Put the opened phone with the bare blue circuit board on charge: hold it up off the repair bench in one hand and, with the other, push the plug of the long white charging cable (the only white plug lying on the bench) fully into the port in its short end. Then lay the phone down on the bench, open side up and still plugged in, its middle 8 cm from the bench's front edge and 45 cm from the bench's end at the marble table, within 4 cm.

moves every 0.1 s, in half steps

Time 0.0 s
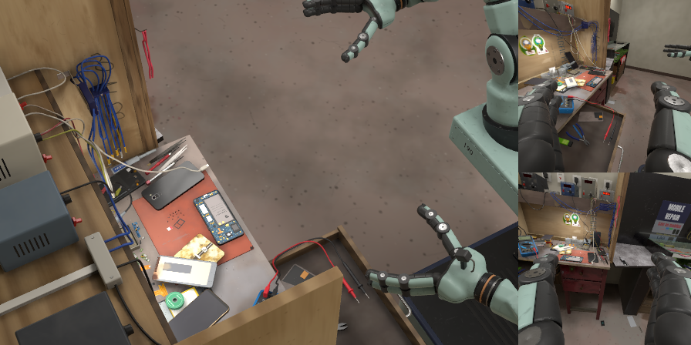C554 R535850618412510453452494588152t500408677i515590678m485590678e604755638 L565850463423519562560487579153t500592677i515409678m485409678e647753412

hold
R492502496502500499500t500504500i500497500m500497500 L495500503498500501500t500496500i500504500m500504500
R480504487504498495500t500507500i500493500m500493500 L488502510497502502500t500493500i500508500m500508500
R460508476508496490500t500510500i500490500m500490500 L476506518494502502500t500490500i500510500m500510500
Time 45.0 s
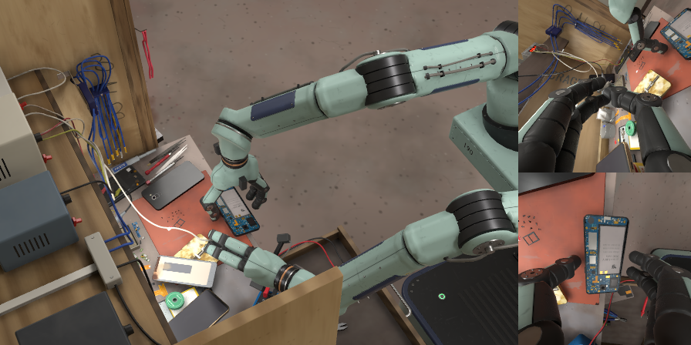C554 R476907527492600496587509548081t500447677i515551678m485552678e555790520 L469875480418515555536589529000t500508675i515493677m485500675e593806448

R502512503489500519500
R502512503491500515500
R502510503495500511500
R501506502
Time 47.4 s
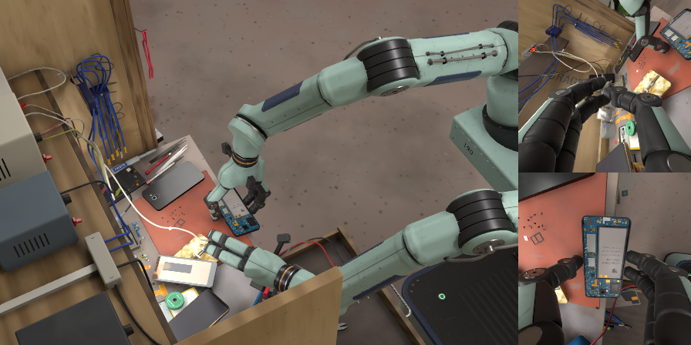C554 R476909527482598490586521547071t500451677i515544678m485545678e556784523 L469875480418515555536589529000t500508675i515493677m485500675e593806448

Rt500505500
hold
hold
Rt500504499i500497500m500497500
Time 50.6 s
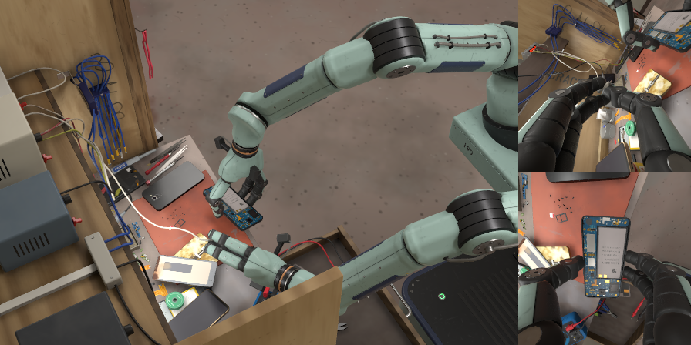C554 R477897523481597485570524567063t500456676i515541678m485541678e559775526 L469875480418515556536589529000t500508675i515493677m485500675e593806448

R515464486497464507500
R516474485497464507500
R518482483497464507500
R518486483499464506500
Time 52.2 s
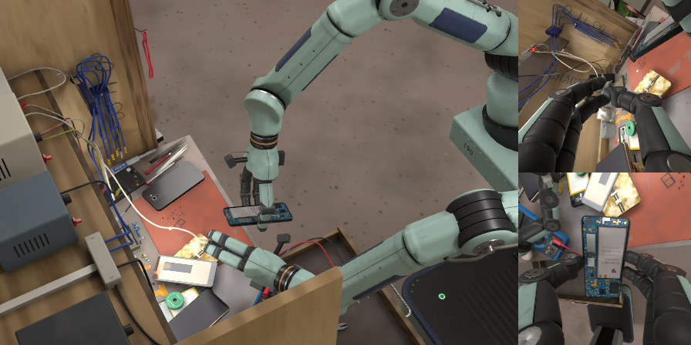C554 R492885508491592461469534589063t500456676i515541678m485541678e560759551 L469875480418515555536589529000t500508675i515493677m485500675e593806448

R518488483499464506500
R517488482499466506500
R512488478497468507500
R500486478499472506500
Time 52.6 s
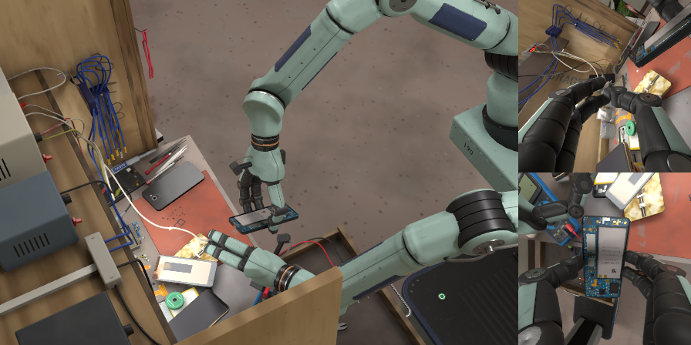C554 R495882503497591459447533578063t500456676i515541678m485541678e560759553 L469875480418515555536589529000t500508675i515493677m485500675e593806448

R483484475499482503500
R468486473498492501500
R469490478
R477492487
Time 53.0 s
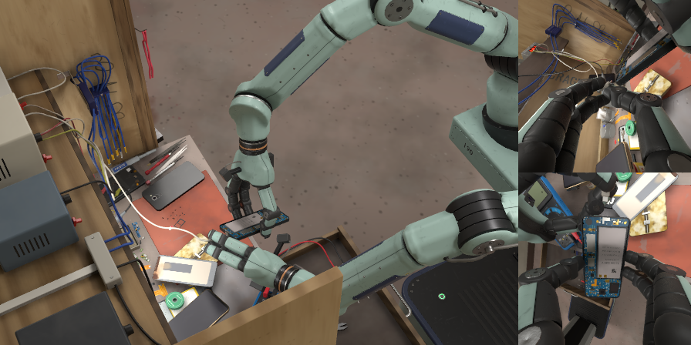C554 R489880499499591458442533574063t500456676i515541678m485541678e558763551 L469875480418516555536589529000t500508675i515493677m485500675e593806448

R490494492
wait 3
Lt500474485i500529483m500518490
hold
hold
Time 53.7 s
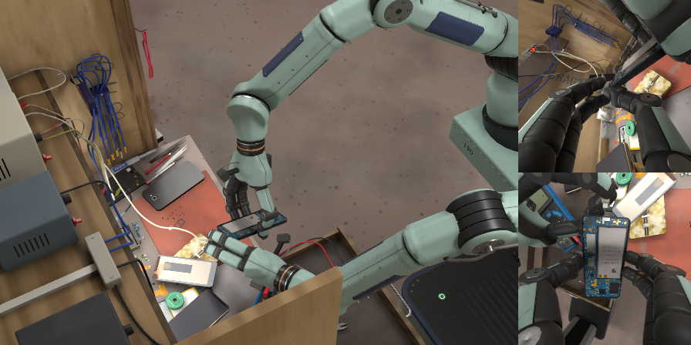C554 R488879498498591458442533575063t500456676i515541678m485541678e557763550 L469875480418515555536589529000t500508675i515493677m485500675e593806448

L502502503503498498500
L503502505506498498500
L504502507506498498500
L506504506
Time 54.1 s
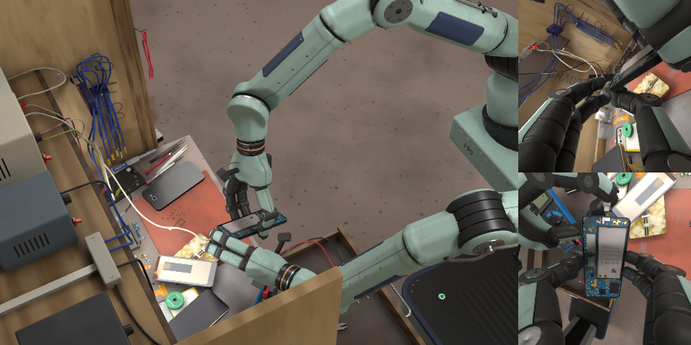C554 R488879498498591458442533575063t500456676i515541678m485541678e557763550 L469875481418515555537587533000t500508675i515493677m485500675e593806448

L506502506502498499500
hold
L503500501
hold
hold
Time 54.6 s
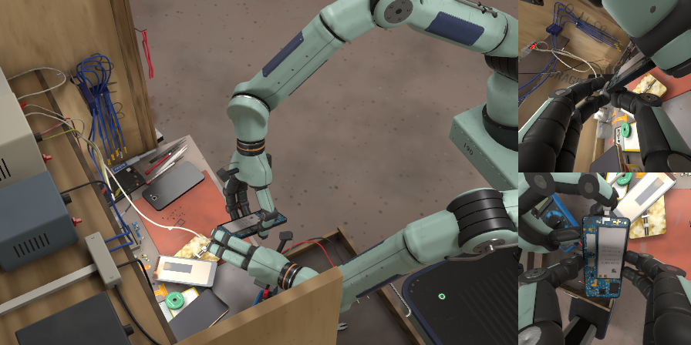C554 R488879498498591458442533575063t500456676i515541678m485541678e557763550 L470876482417515554537587533000t500508675i515493677m485500675e593805448

hold
hold
L501500502
L503500501
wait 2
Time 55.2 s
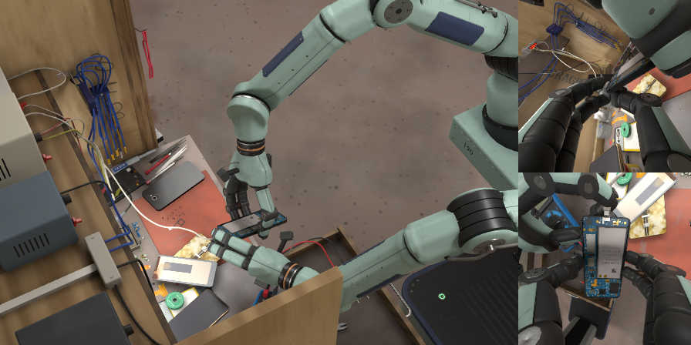C554 R488880498498591458442533575063t500456676i515541678m485541678e557763550 L470876482417515554537587533000t500508675i515493677m485500675e593805448

hold
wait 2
L504500502
L505500504
L506500506
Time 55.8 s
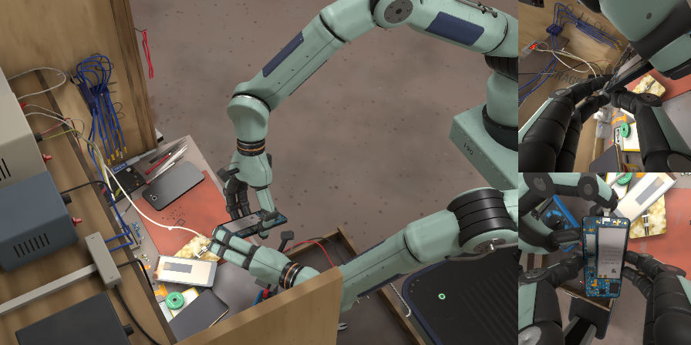C554 R488880498498591458442533575063t500456676i515541678m485541678e557763550 L471876482417515554537587533000t500508675i515493677m485500675e593805448

hold
L505502504
hold
hold
hold
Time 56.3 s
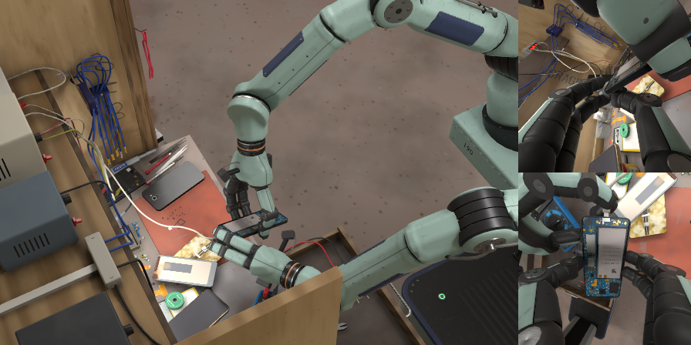C554 R489880498498591458442533575063t500456676i515541678m485541678e557763550 L471876483417515554537587533000t500508675i515493677m485500675e593804448

L499500498
L496498498
L496498498
hold
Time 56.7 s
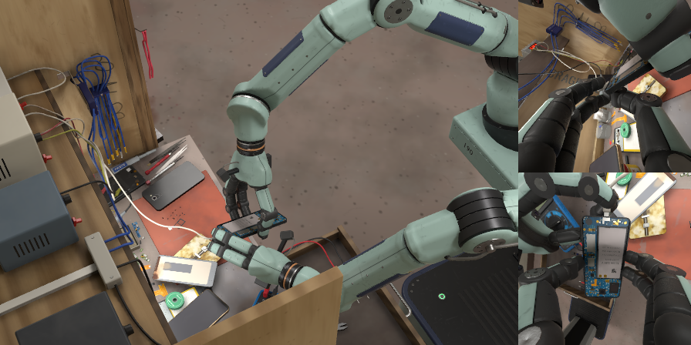C554 R488879498498591458442533575063t500456676i515541678m485541678e557763550 L471876482417515554537587533000t500508675i515493677m485500675e593805448

L501500502
L504500502
L505500504
L505502504
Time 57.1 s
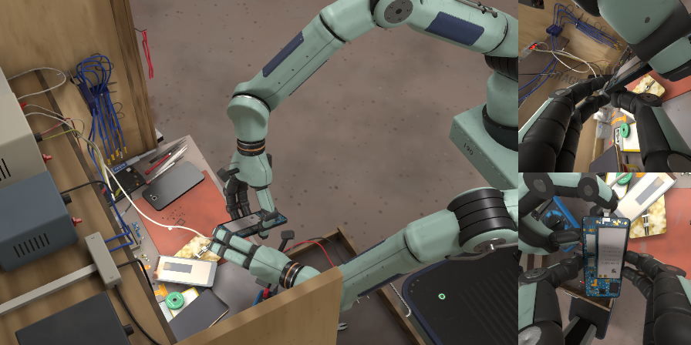C554 R488880498498591458442533575063t500456676i515541678m485541678e557763550 L471876483417515554537587533000t500508675i515493677m485500675e593805448

hold
R497498499501500502500
hold
hold
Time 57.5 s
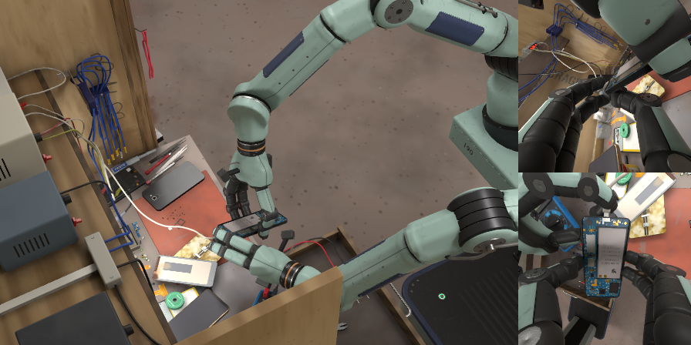C554 R488880498498591459442533575063t500456676i515541678m485541678e557763550 L471876483417515554537587533000t500508675i515493677m485500675e593805448

L507502503
L508502504
L509502506
L510504508
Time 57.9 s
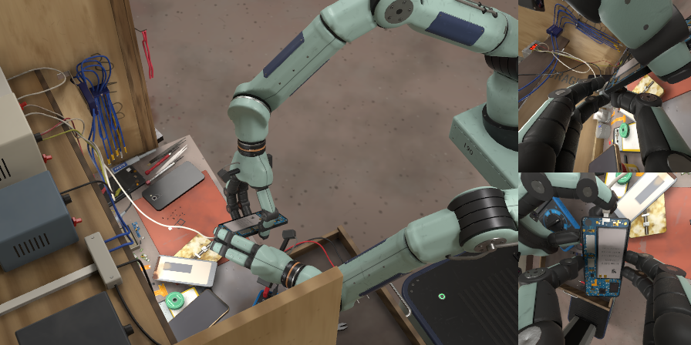C554 R489880498498591459442533575063t500455676i515541678m485541678e557763550 L472876483417514554537587533000t500508675i515493678m485500675e593804448

L510504508
L512504507
L513506508i500531482m500518489
L513506508
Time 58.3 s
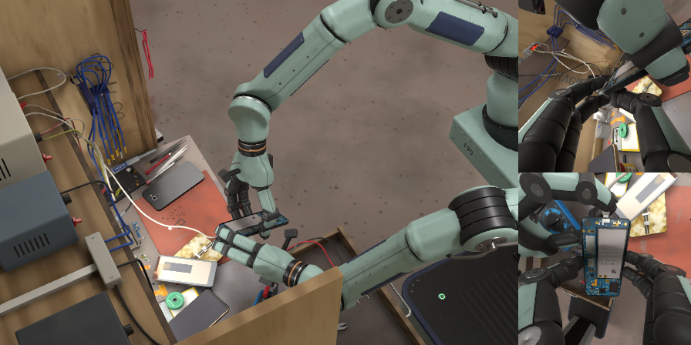C554 R489880498498591459442533575063t500455676i515541678m485541678e557763550 L473876484417514554537587534000t500507675i515492678m485500675e593803448

L510506508
hold
L505506504
L501504502
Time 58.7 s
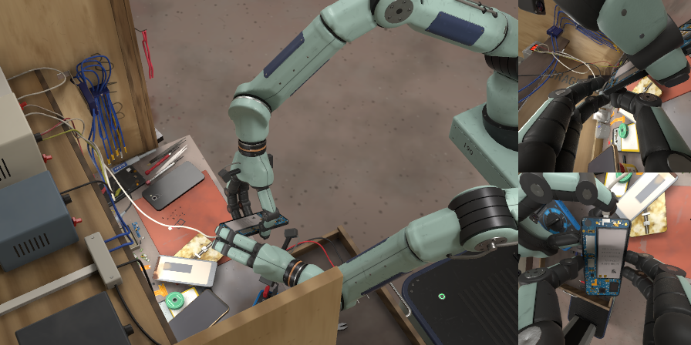C554 R489880498498591459442533575063t500455676i515541678m485541678e557763550 L473876484417514554537587534000t500507675i515492678m485500675e593803448

L497502499
L496500498
L498500497
L498500497
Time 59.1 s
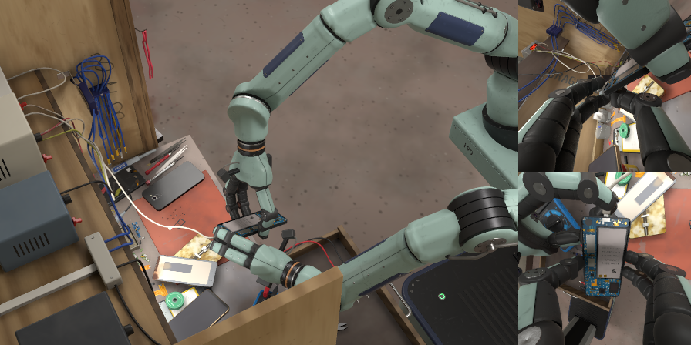C554 R488880498498591459442533575063t500456676i515541678m485541678e557763550 L472876483417515554537587533000t500507675i515492678m485500675e593804448

hold
hold
hold
L503500501496502505500
L504500502492504510500
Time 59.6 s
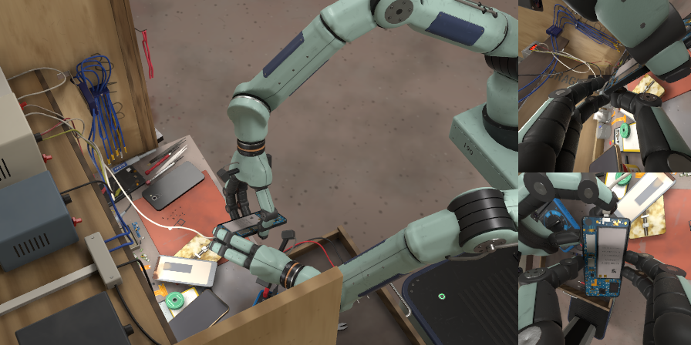C554 R488880498498591459442532575063t500455676i515541678m485541678e557763550 L471876483417514555536587532000t500507675i515492678m485500675e593805448

L505502504
L508502504
L510504508
L513504508
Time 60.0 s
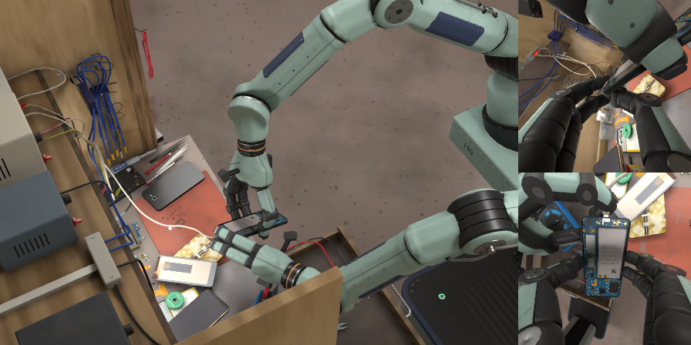C554 R489880498498591459442533575063t500455676i515541678m485541678e557763550 L472876483417513555534589530000t500507675i515492678m485500675e593805448

L514506510
L514508510
L515510512t500475486i500532481
R492492496 L517510511
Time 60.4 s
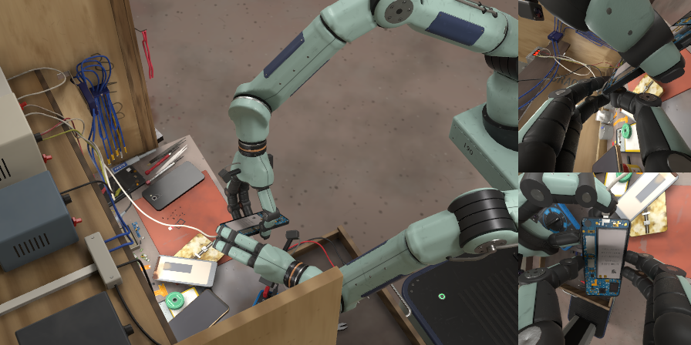C554 R489880498499591459442533575063t500455676i515541678m485541678e557763550 L473876484417512555533589530000t500507675i515492678m485500675e593804448

L515510512
L514508510
hold
hold
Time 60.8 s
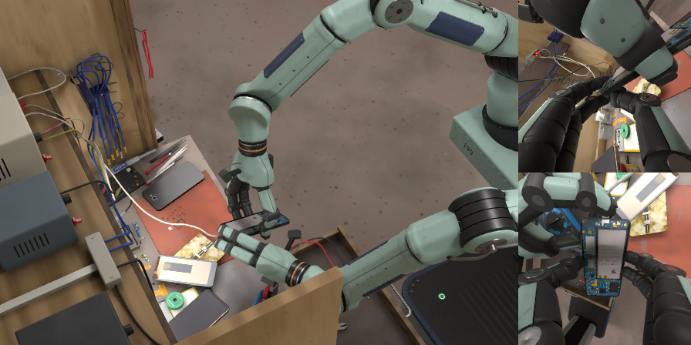C554 R489880498499591459442533575063t500455676i515541678m485541678e557763550 L474876484417512554533589530000t500507675i515492678m485500675e594804447

L503506505
L498502501
L496500498
L493500497
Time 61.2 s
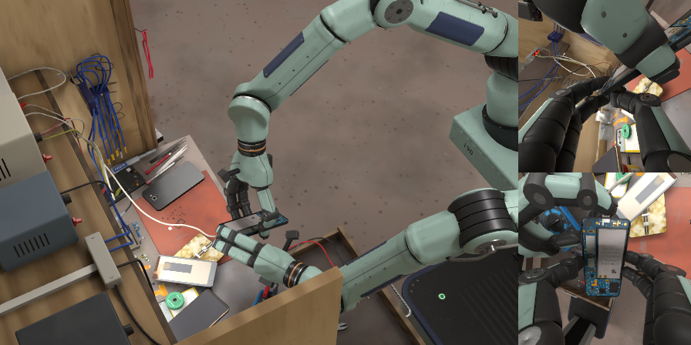C554 R489880498498591459442533575063t500455676i515541678m485541678e557763550 L473876484417513555534589530000t500507675i515492678m485500675e593805447

L493498497
L493498497
L495498496
hold
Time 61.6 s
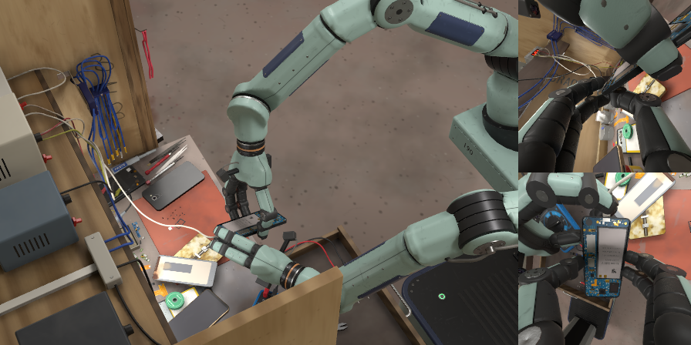C554 R488879498498591459442532575063t500456676i515541678m485541678e557763549 L472876483418513555534589530000t500507675i515492678m485500675e593806448

L499498498
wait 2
L500498500
L501500502t500481490i500525486m500514492
L501500502t500493497i500509496m500505498
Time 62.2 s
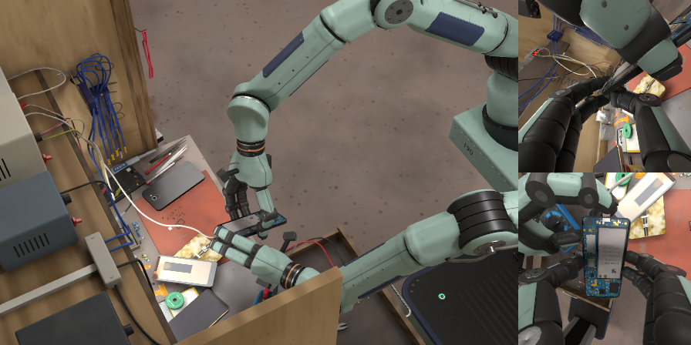C554 R488880498498591459442532575063t500456676i515541678m485541678e557763549 L472876483418513555534589530000t500507675i515492678m485500675e593805447

Lt500501500i500500501m500499500
Li500499500
hold
Lt500500499i500499499m500499499
Lt500503499i500498499m500497499
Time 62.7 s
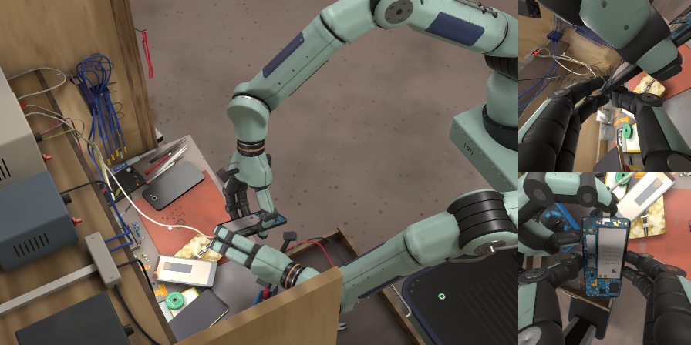C554 R488880498498591459442533575063t500456676i515541678m485541678e557763549 L472876483418513555534589530000t500509676i515490678m485498676e593805447

Lt500508500i500494499m500490501
Lt500511501i500489499m500486502
Lt500511501i500489500m500486502
Lt500506501i500494501m500490502
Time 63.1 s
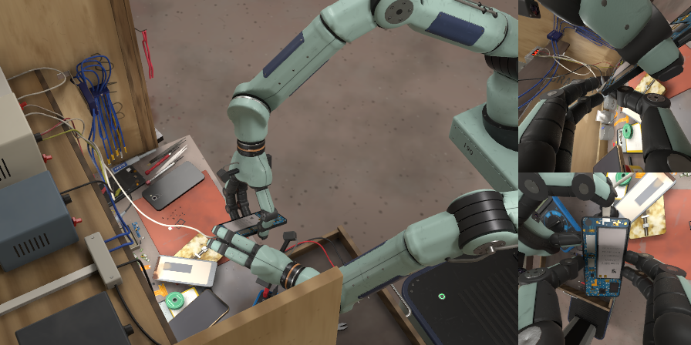C554 R488880498498591459442532575063t500456676i515541678m485541678e557763549 L472876483418513555534589530015t500520676i515481677m485485677e593805448

Li500499501
hold
hold
L503498498
L517496489
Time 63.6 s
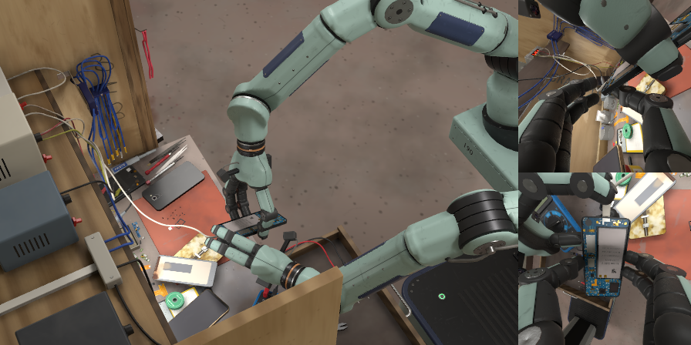C554 R488880498498591459442532575063t500456676i515541678m485541678e557763549 L472876483418513555534589530020t500522676i515479678m485480678e593805447

L534494475
L556490458
L574488444
L579488431
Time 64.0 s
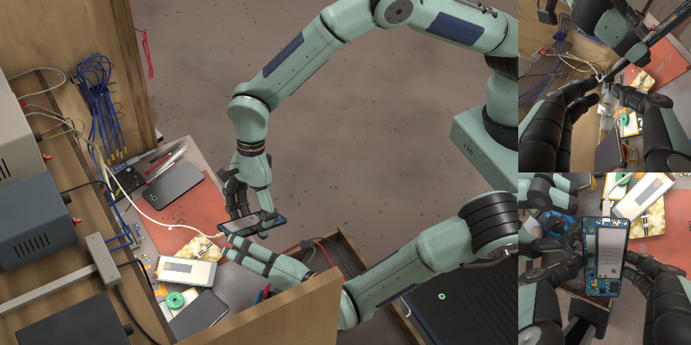C554 R488880498498591459442533575063t500456676i515541678m485541678e557763549 L483874475417513555534589530020t500522676i515479678m485480678e597797440

L578488422e532460447
R500500500501506497500 L575488417
R499500498502514496500 L574488420502502499500
R498500494501524494500 L582484432510502493500
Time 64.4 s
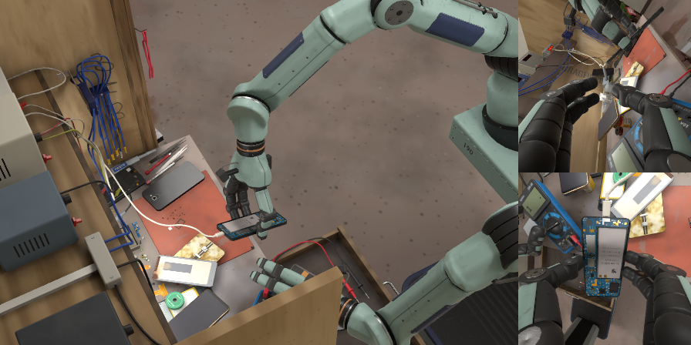C554 R488880498498591459445533577063t500456676i515541678m485541678e558763548 L497872460417513555534589530020t500522676i515479678m485480678e605788428

R499502491503530493500 L592480451519500485500
R497504495504534492500 L597478472526498481500
R498502494503534491500 L596478489529498479500
R498502494503536491500 L595480495531498477500
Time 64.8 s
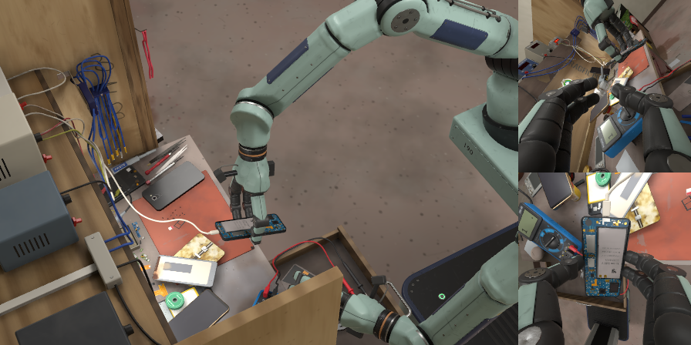C554 R487880497494592462465534587063t500456676i515541678m485541678e560763543 L516868451418514555542580543020t500522676i515479678m485480678e615778420

R497502492503536491500 L593478496531498477500t500502500i500498500m500498500
R497502492504536492500 L589480497529500479500t500505500i500495500m500494500e542458484
R497504492504536492500 L580482498527500480500t500508500i500491500m500491500
R497504492503536491500 L567484499522500483500t500510500i500489500m500489500
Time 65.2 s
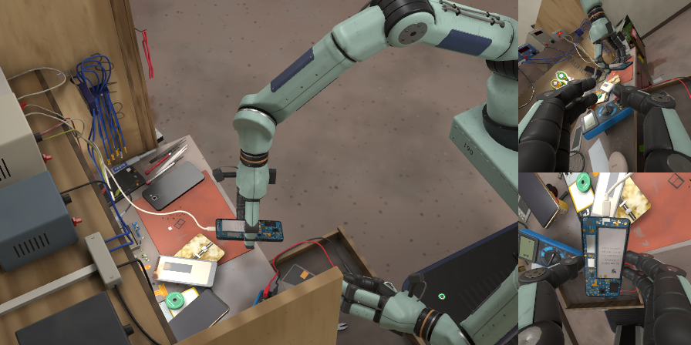C554 R487881495491594467496533594063t500456676i515541678m485541678e562763535 L537863450419516557554559560030t500527676i515475678m485475678e624769416

R497502492503534491500 L554488498517500486500t500510500i500489500m500489500
R497502492505534489500 L538492499512500490500i500493500m500493500
R496502493505536489500 L525494498510500493500
R497504492504536492500 L512496500
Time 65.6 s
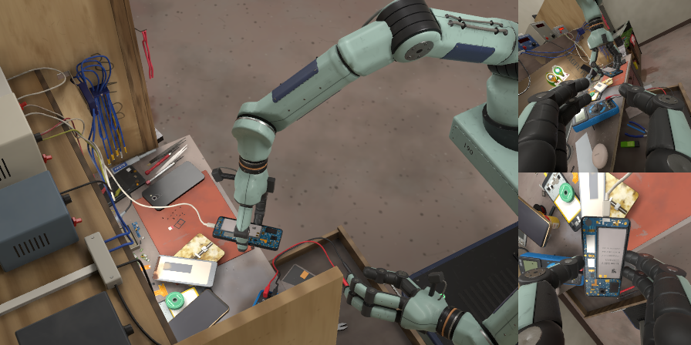C554 R486882493490596473523529593063t500456676i515541678m485541678e565766527 L546861450420517557557548566049t500536677i515465678m485465678e629765414

R497504492504534492500
R497502492503534491500 L501500502
R496504493503536491500
R496504493503536491500
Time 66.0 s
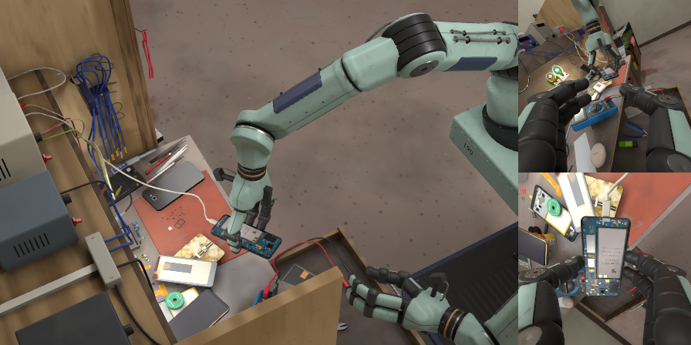C554 R485883492490597477545525586063t500456676i515541678m485541678e567769520 L547861450420517558558547567050t500537677i515465678m485465678e630765414

R497502492505536489500
R497502492505536489500
R496504493504534492500
R496504493504534492500
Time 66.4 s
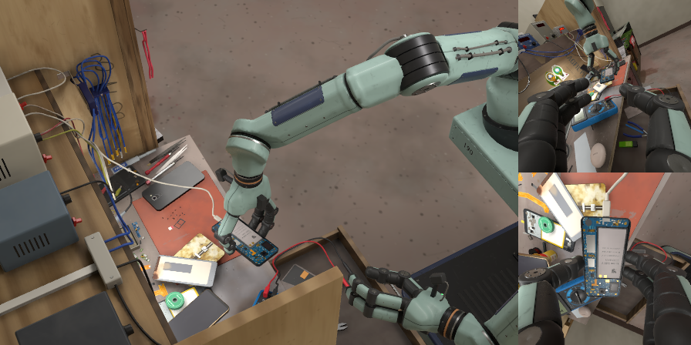C554 R484884490492598483570517569063t500456676i515541678m485541678e568775514 L547861450420516558558547566050t500537677i515465678m485465678e630765414

R497504492503536491500
R497508492503536491500
R496512493503534491500
R496522493503534491500
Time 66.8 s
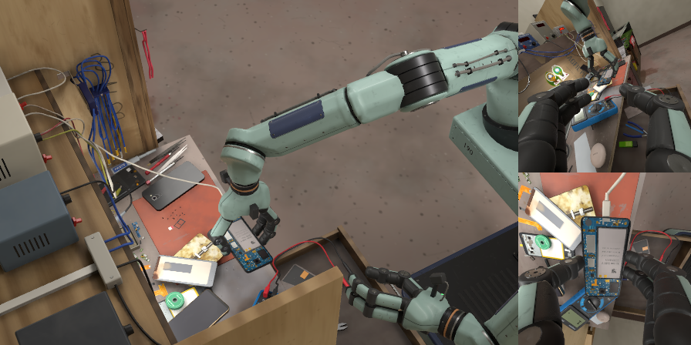C554 R484885489495599487585511551063t500456676i515541678m485541678e567781509 L547861450420516558558547566050t500537677i515465678m485465678e630765414

R496530493503536491500
R496534493503534491500
R497532492503530491500
R497530495503528493500
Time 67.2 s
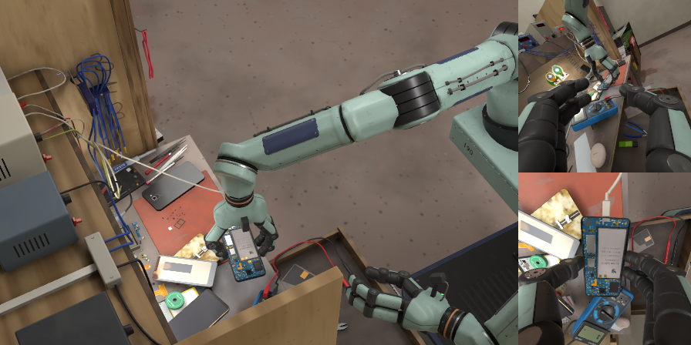C554 R483893487500600491597502525063t500456676i515541678m485541678e565791507 L547861450420517558558547566050t500537677i515465678m485465678e630765414

R498528497501524494500
R498534497502518496500
R499542498501512497500
R500544500499508498500
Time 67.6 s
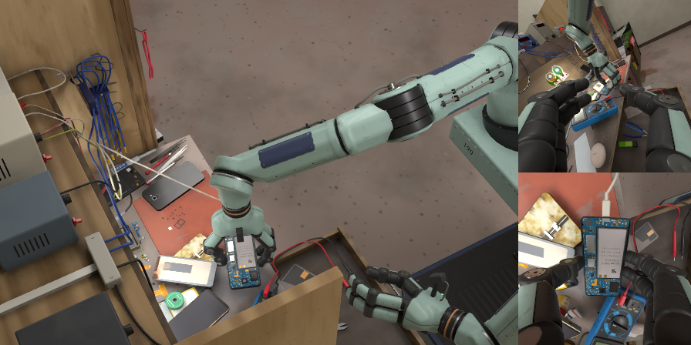C554 R482901487502600492599499511063t500456676i515541678m485541678e563799506 L547861450420516558558547566050t500537677i515465678m485465678e630765414

R500536500
R502526499500500500500
R500520500
R500510500
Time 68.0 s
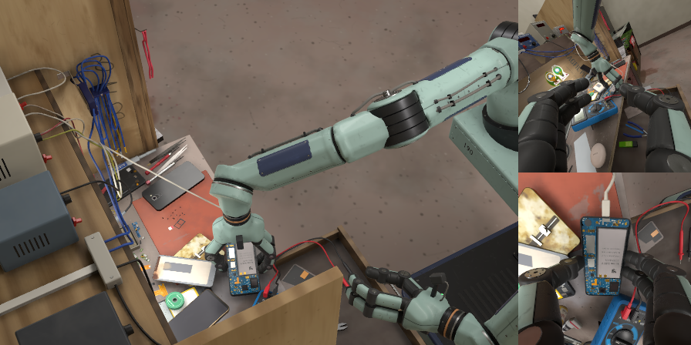C554 R482907487503600492599498510063t500456676i515541677m485541678e561803506 L547861450420516558558547566050t500537677i515465678m485465678e630765414

hold
hold
hold
hold
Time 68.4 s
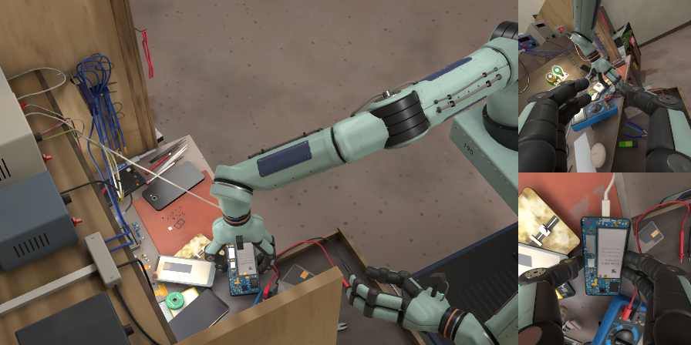C554 R482907487502600492599498510063t500456676i515541677m485541678e561803506 L547861450420516558558547566050t500537677i515465678m485465678e630765414

Rt500528493i500479496m500479496
Rt500510499i500493499m500493499
Rt500499500i500500501m500501500
R501506502i500501500
hold
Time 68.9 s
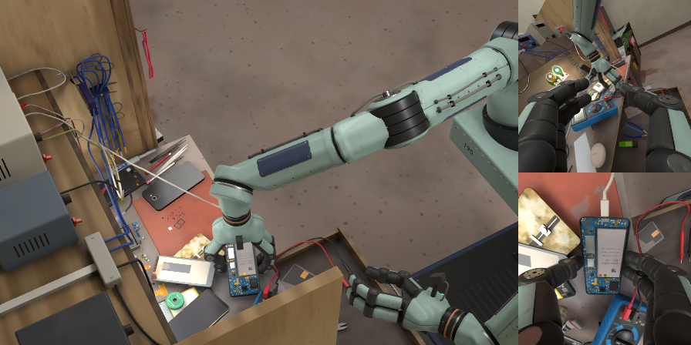C554 R482907487502600492599498510066t500453676i515542677m485543678e561803506 L547861450420516558558547566050t500537677i515465678m485465678e630765414

Rt500501500i500502500m500501500
Rt500498500i500504501m500503500
Rt500494500i500509501m500508500
Rt500491500i500513501m500508500
